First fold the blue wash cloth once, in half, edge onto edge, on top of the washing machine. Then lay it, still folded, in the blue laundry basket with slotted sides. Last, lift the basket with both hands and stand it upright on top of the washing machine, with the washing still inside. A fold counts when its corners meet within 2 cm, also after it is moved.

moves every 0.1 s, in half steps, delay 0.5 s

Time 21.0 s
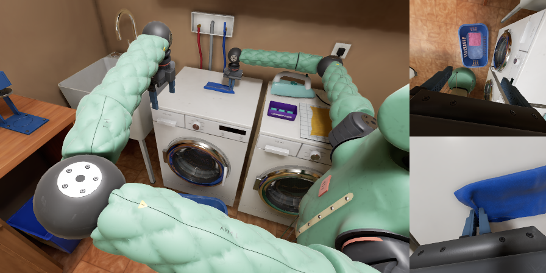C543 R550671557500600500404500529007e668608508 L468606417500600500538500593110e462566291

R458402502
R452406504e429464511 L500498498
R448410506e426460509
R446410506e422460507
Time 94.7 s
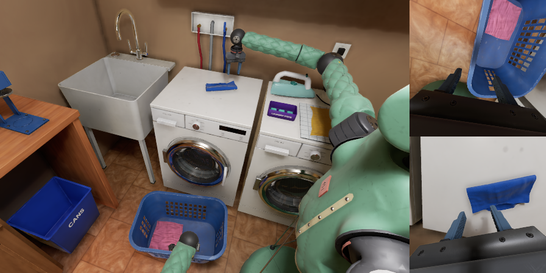C543 R552648563500600500402500479055e666605508 L495790352504598519511480597071e468669237

R504558494500498502500
R502546494500500502500
R502534496
R502524498
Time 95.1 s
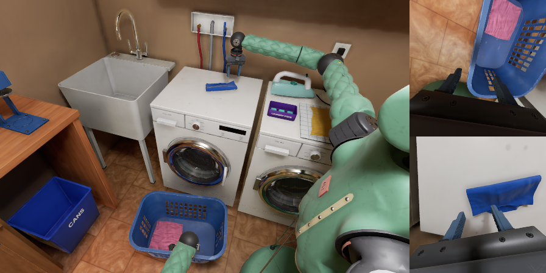C543 R552654562499600500402499479058e667606508 L495790352504598519511480597071e468669237

R502518498500500500491
R498508498
R498502496500500500485
R496502496
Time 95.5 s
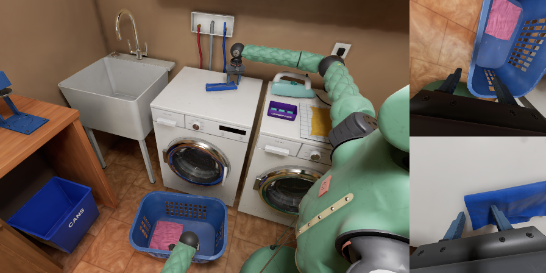C543 R553668562498600500402498478058e669608508 L495790352504598519511480597071e468669237

R496502496500500500492
R496502496
R496502496500500498490
R494502496
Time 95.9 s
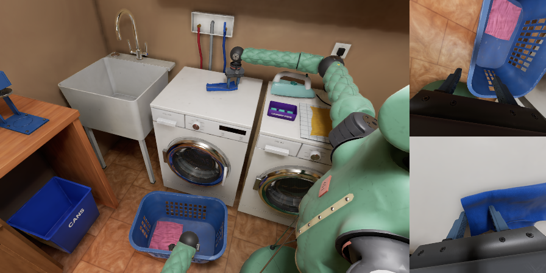C543 R553672562498600499402498478049e669609508 L495790352504598519511480597071e468669237

R496502496500500498492
R496502496
R496502496500500500493
R494502496
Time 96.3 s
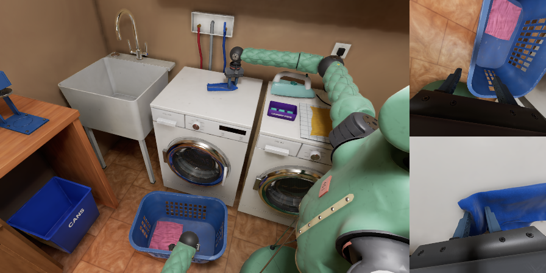C543 R552672561497600499402497478032e668608508 L495790352504598519511480597071e468669238

R496502496500500500495
R494502496
R494502494
R494502494
